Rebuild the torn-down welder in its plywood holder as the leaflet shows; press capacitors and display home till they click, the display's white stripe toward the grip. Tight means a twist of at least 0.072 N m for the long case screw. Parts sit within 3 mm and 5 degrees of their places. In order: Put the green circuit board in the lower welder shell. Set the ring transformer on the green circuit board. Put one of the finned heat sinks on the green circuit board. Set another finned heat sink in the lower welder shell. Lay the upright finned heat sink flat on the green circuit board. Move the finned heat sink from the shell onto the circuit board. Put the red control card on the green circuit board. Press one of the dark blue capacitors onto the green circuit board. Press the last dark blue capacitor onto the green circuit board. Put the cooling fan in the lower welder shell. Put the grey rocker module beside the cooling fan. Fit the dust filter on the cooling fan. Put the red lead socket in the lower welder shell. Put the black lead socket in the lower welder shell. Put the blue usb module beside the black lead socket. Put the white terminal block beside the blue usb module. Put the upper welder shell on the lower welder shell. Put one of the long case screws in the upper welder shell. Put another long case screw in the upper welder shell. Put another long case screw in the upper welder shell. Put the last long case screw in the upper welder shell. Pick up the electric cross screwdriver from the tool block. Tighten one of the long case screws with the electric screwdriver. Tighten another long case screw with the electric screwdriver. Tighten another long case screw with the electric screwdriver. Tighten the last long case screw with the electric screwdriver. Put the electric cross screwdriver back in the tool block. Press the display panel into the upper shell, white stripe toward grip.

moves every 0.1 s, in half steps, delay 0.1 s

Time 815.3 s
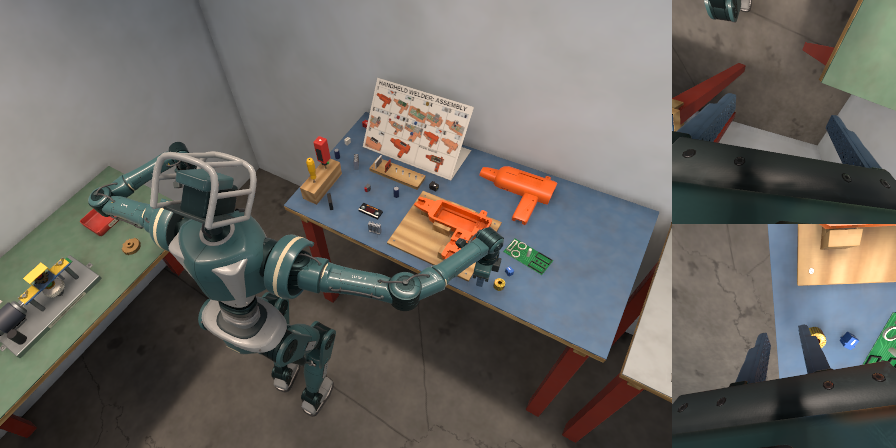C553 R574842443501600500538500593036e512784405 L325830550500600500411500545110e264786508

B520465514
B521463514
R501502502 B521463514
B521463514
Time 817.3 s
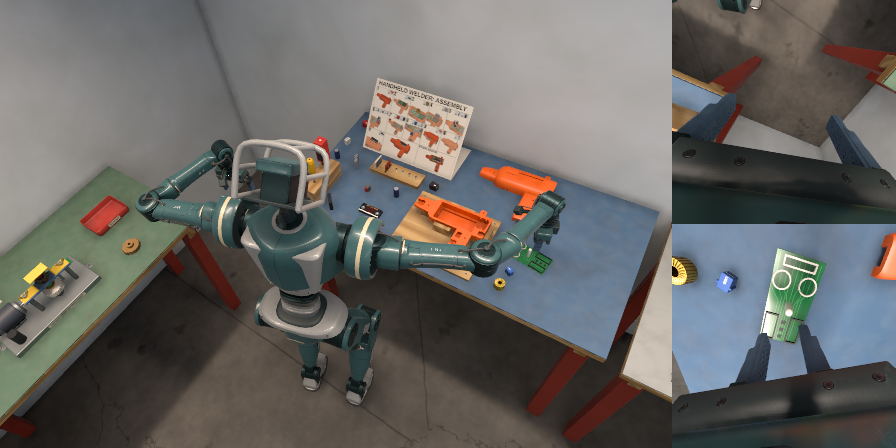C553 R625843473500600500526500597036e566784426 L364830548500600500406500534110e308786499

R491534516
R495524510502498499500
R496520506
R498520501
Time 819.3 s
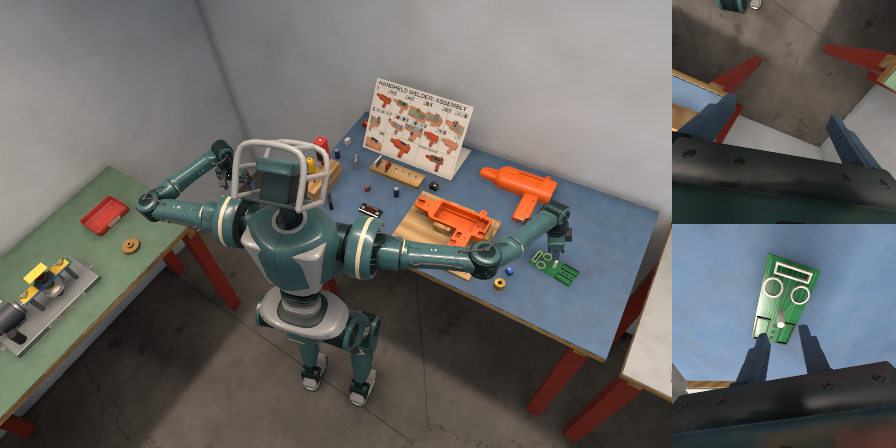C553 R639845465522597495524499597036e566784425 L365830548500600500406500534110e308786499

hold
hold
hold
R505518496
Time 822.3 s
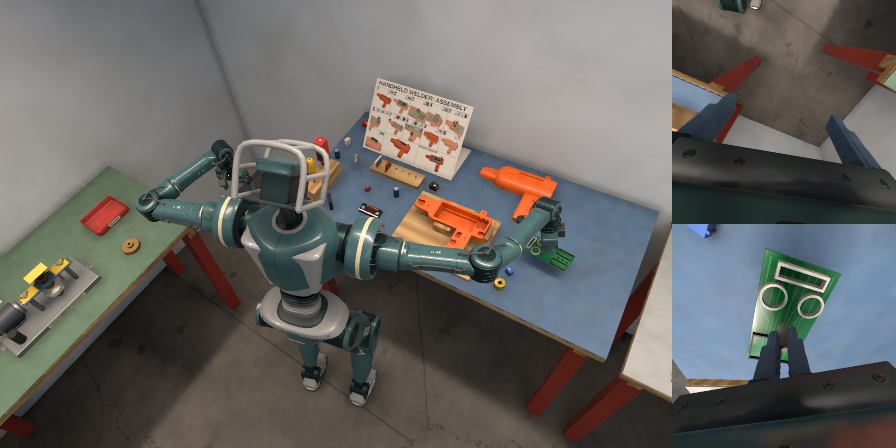C553 R635843468524597495521500598010e565783421 L365830548500600500406500534110e308786499

R411492561501494502500
R410496563501494502500
R412498563501494502500
R412498563501494502500
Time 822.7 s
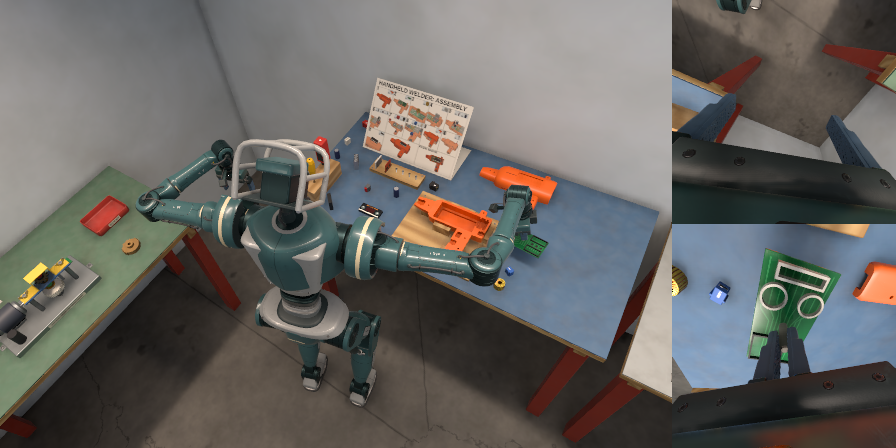C553 R614840482524597496517500599010e565781418 L365830548500600500406500534110e308786499

R409496561
R409496561500496500500
R409496561500494500500
R410496563501494502500e509508544
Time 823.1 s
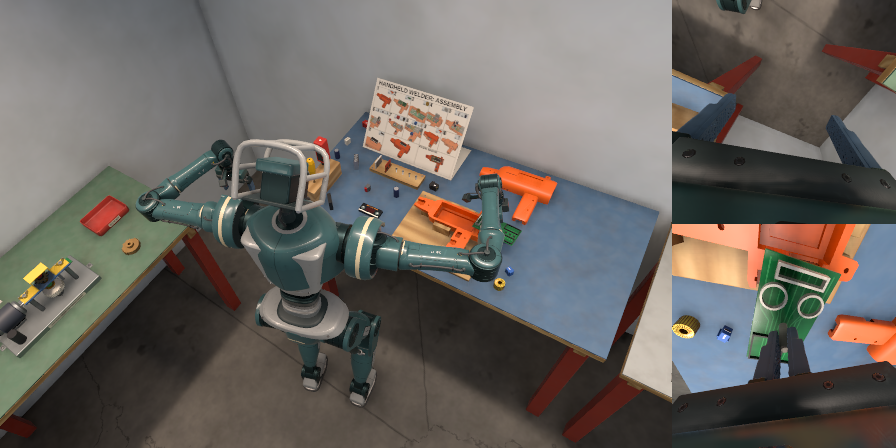C553 R597840493524597497514500599010e566783422 L365830548500600500406500534110e308786499

R410496563501494502500
R411496561500494500500
R421504553500496500500
R437510543501496502500
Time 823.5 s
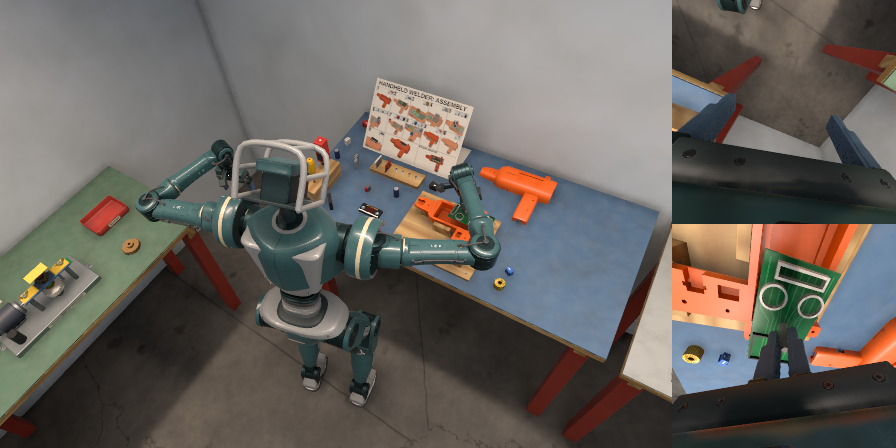C553 R575839508524597498509500600010e567785433 L364830548500600500406500534110e308786499

R461520527
R484524510
R498516501500498500500
R500506500
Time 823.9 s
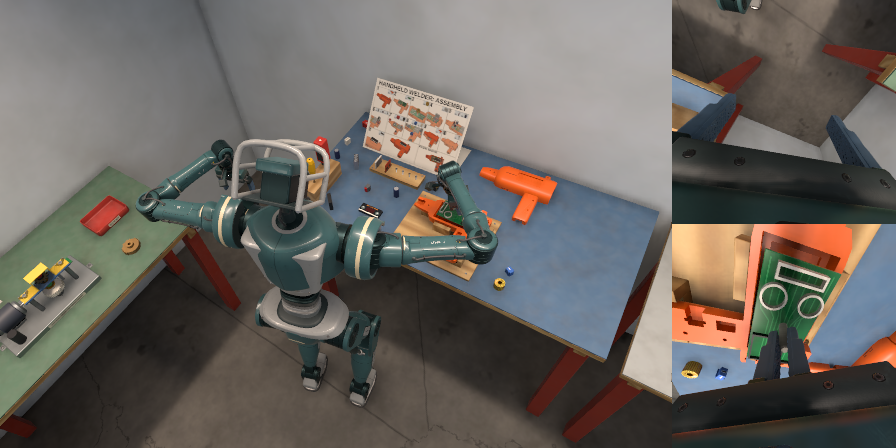C553 R568843512524597498508500600010e567788439 L365830548500600500406500534110e308786499

hold
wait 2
R494502502
R487504505500498500500
R487504505
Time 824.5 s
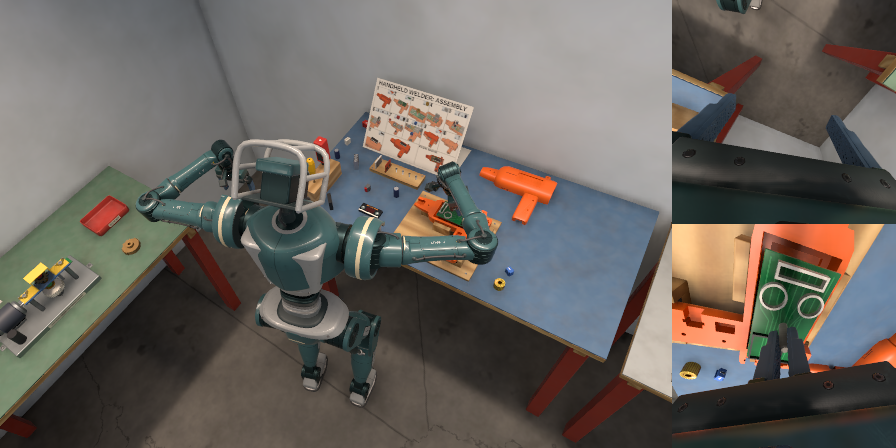C553 R568843513524597499507500600010e567788439 L365830548500600500406500534110e308786499

R491502505
R497506503
R500508500
R499510498
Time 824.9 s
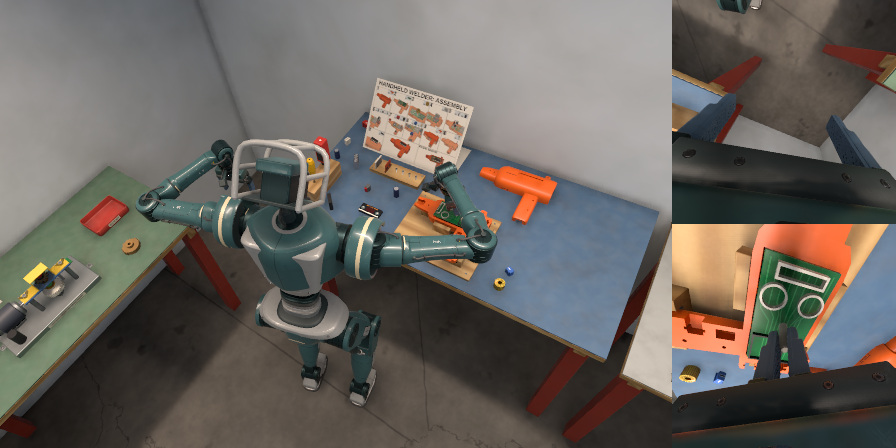C553 R566844514524597499506500600010e567789441 L365830548500600500406500534110e308786499

R500512500
R500516500
R500518500
R500518500
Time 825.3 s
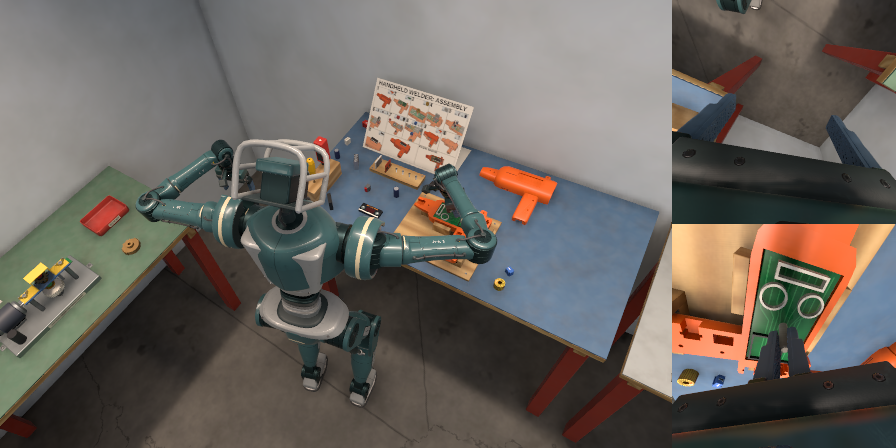C553 R566847514524597499506500600010e567790441 L365830548500600500406500534110e308786499

R500520500
R500518500
R500514500
R500508500
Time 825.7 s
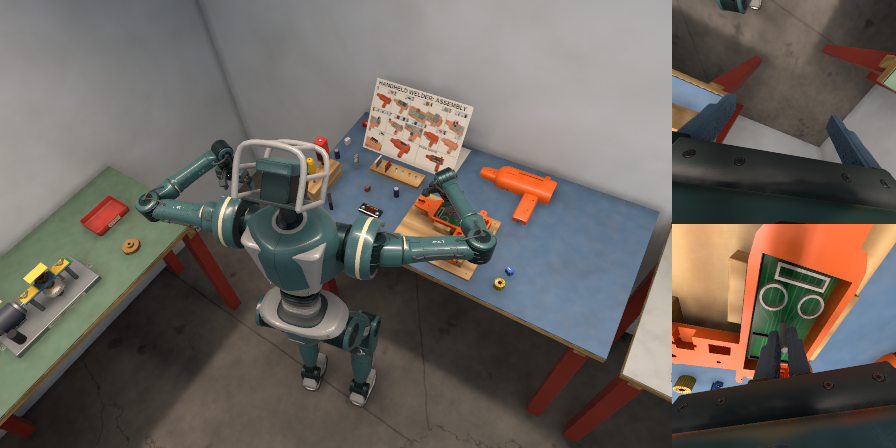C553 R566851513524597499506500600010e566791441 L365830548500600500406500534110e308786499

hold
hold
R500504500500500500515
hold
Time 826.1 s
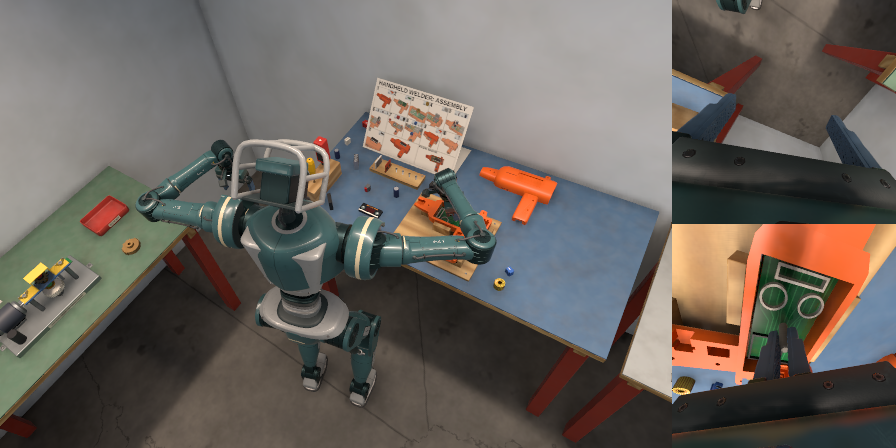C553 R566852514524597499506500600010e566791441 L364830548500600500406500534110e308786499

hold
hold
R500492500
R500480500
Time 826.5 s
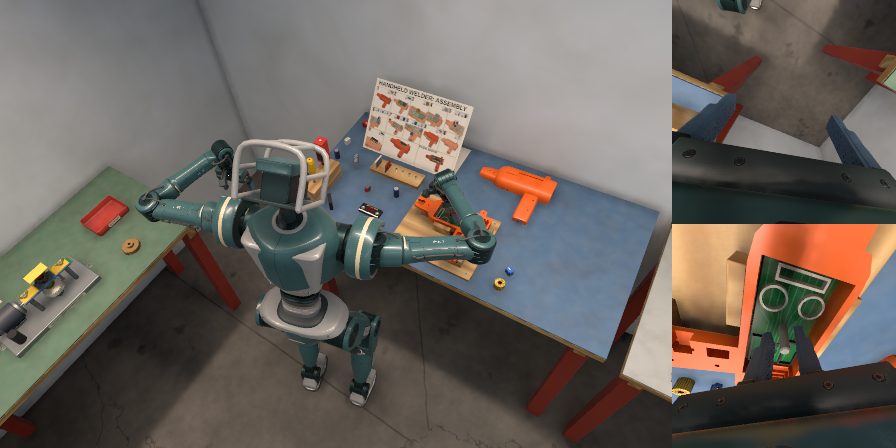C553 R566852513524597498506500600025e566791441 L364830548500600500406500534110e308786499

R502464495
R504450488501502502500
R513454466501510504535
R526472440502522506500
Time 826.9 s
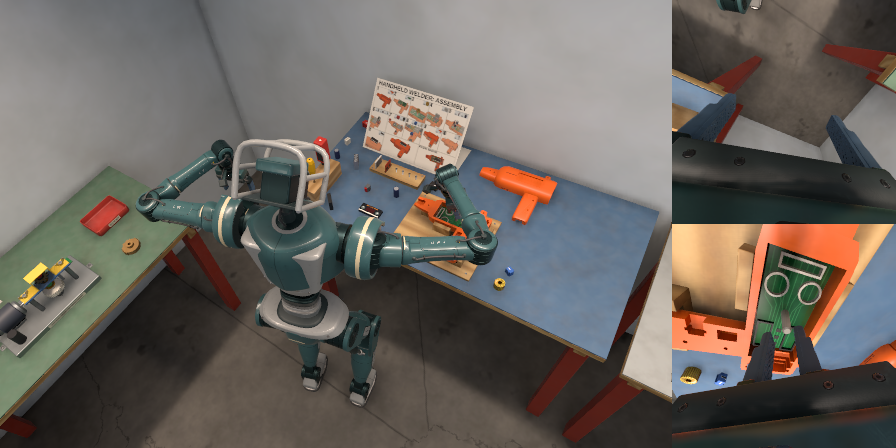C553 R566845512524597499507500600025e567789439 L365830548500600500406500534110e308786499

R533492419501532508500
R537504411501536508500
R536510409501534508500
R536512409503536509500
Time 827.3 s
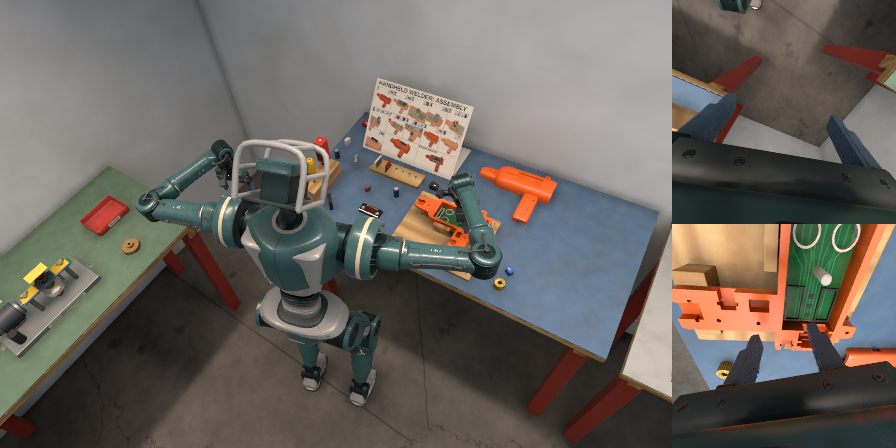C553 R573842497518598496527499596054e566784425 L365830548500600500406500534110e308786499

R536512409503536509500
R536512409503536509500
R537512411505534507500e472476431
R537512411505534507500e470480438
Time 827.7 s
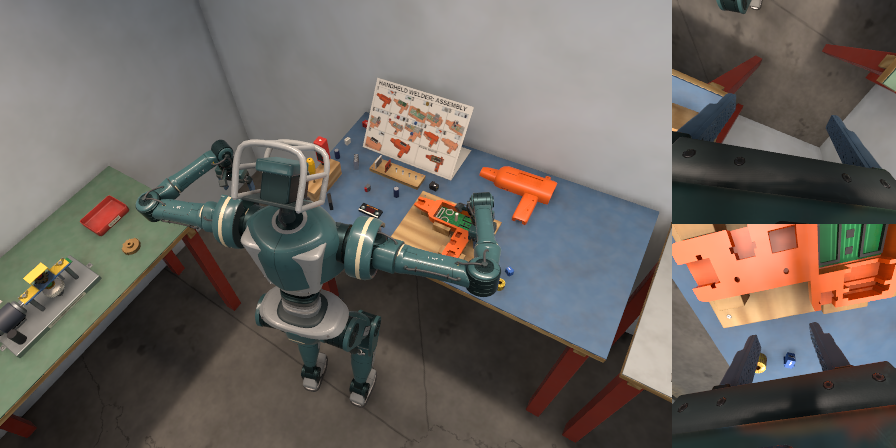C553 R581845475509599494554500584060e561777408 L365830548500600500406500534110e308786499

R537514413506536506500e468476444
R537516411506536506500e468476452
R533516419506532506500
R530518428506528504500
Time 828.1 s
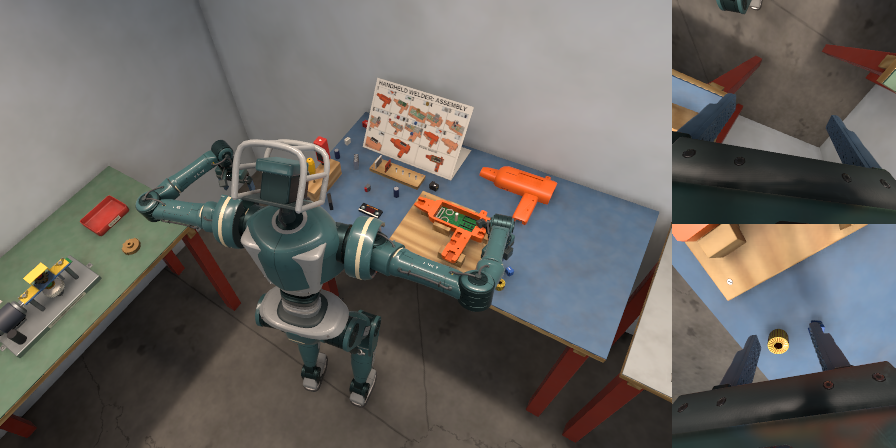C553 R589849456503600498575500567060e554772396 L364831548500600500406500534110e308786499

R522524448503524503500
R510528475503516503500
R502522495501508502500
R500510500500504500500
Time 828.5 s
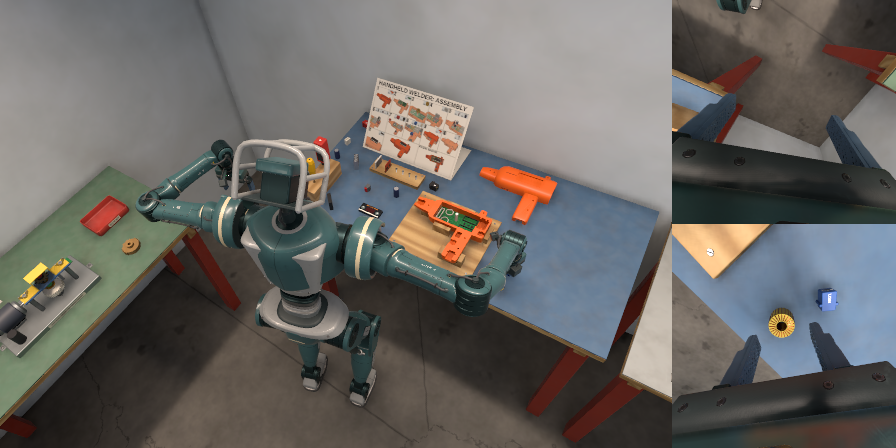C553 R593853448500600501583500555060e551770391 L365830548500600500406500534110e308786499

hold
hold
hold
hold
R497514503
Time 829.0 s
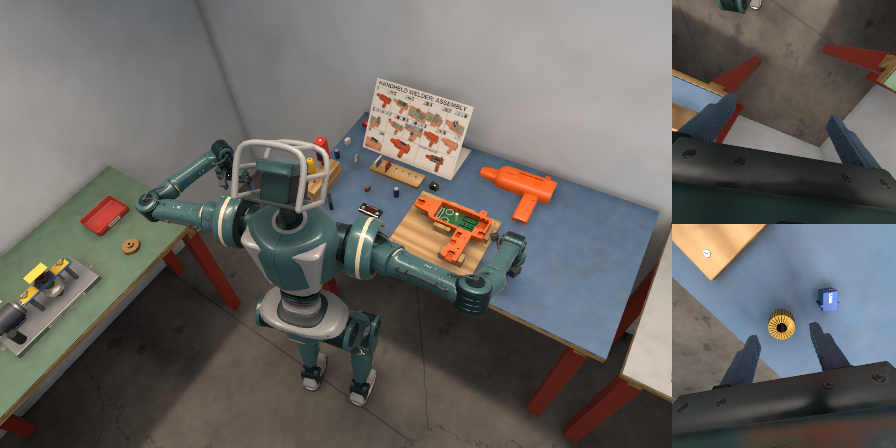C553 R593854447500600501584500554060e551770392 L365830548500600500406500534110e308786499

R493528505
R494530502
R498526501
R500522500
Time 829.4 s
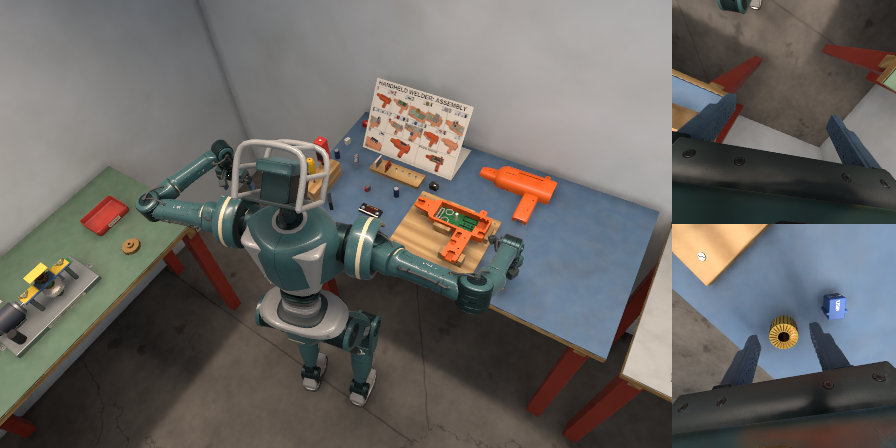C553 R592859448500600501584500554060e552771393 L365830548500600500406500534110e308786499

R500518500
R500510500
hold
hold
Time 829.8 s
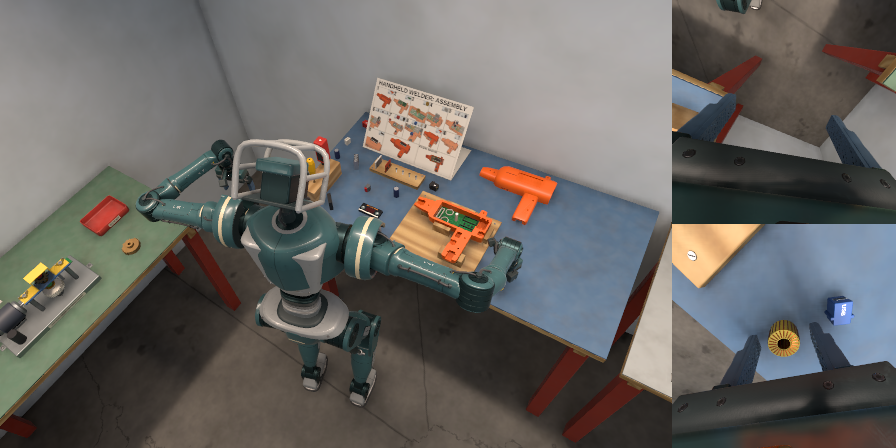C553 R592863448500600501584500554060e553772394 L365830548500600500406500534110e308786499

R500500500500500500460
R500500500500500500460
R500500500500500500460
R500500500500500500460
R500500500500500500460
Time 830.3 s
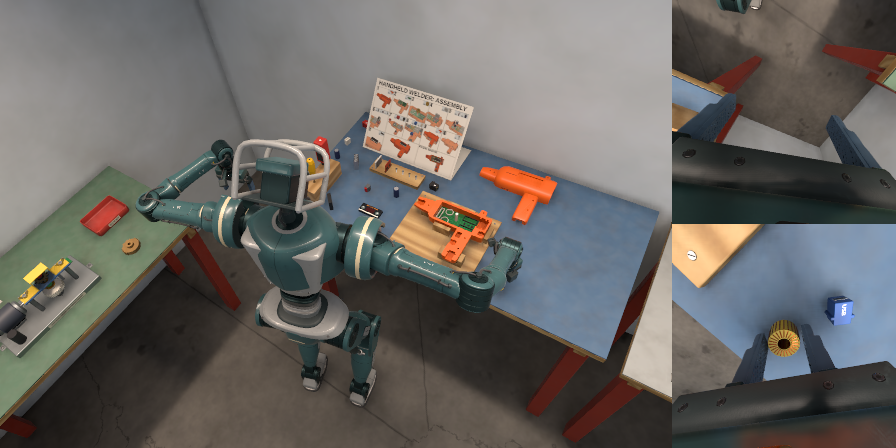C553 R592863448500600501584500554041e553772394 L365830548500600500406500534110e308786499

hold
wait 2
R500488500
R498472501
R499448503500496500500e488498483
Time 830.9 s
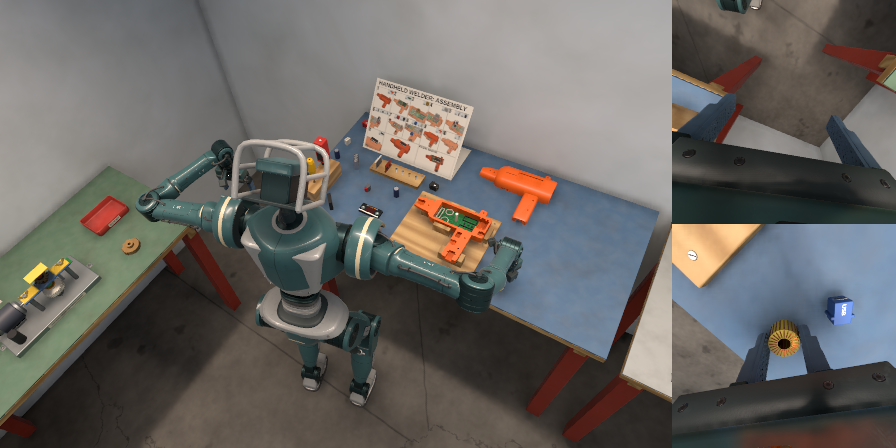C553 R592862448500600500584500554035e553771394 L365830548500600500406500534110e308786499

R497430510500490500500e488500483
R488428532500488500500
R477440557500488500500
R468458579501486502500
